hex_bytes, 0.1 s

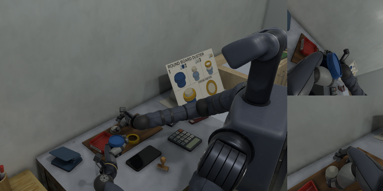R -126 871 1190, -67 72 18, 14 -12 98, 59, tips 15 11 124, 23 85 125, 7 85 125, -10 40 66, -21 39 59. L -65 757 933, 72 -21 66, 64 -16 -75, 0, tips 15 -45 121, 24 -57 123, 5 -43 118, -10 -44 56, -22 -42 51. Camera 1678, 1 50 86, 100 -1 0

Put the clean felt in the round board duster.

7EB7FF85580080080089C8007E3800800800800800800800800800800800800800800800800800800800FFF800800800800800800800800800800800800800800800
